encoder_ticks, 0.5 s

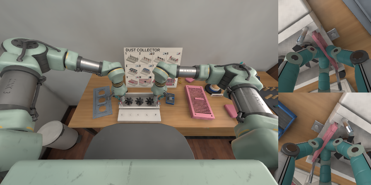R joints 82 30 -95 108 -134 105 136, 459 -125 64, 1 -5 -100, 1 100 -5, 1, tips 0 -11 147, 6 5 146, -6 5 145. L joints 99 27 -118 109 -114 77 148, 457 121 65, 1 3 -100, 2 100 3, 1, tips 0 11 147, 5 -5 146, -6 -5 145. Torso joints 343. Base. Head 0 52. Camera 102 0 591, 61 0 -79, 0 -100 0
2979,2394,970,3276,525,3240,3597,1,0,-11,147,6,5,146,-6,5,145,3170,2350,700,3284,756,2929,3732,1,0,11,147,5,-5,146,-6,-5,145,343,0,0,2048,2048,2638

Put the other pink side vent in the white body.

2955,2386,958,3262,504,3224,3604,0,0,3,139,-8,-5,135,8,-4,136,3142,2341,692,3269,737,2919,3740,0,0,-2,140,-9,5,135,7,4,136,343,0,0,2048,2047,2638
